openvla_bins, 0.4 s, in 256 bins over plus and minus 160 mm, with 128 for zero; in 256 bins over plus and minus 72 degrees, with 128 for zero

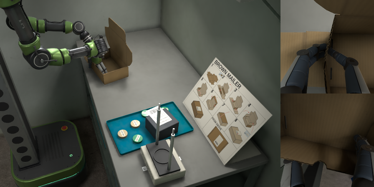R -261 -136 1668, 3 66 75, 75 48 -46, 126, tips 0 -73 146, 12 75 146, -12 81 144. L -250 -245 1788, 41 48 77, 47 62 -63, 1, tips 0 8 144, 12 -9 146, -12 -11 145. Base. Camera 1814, 0 -75 -66

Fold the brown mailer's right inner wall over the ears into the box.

128 129 130 128 128 128 255 128 127 128 128 126 129 128 125 130 121 86 87 128 128 128 55 128 139 129 128 121 128 128 118 130 128 128 128
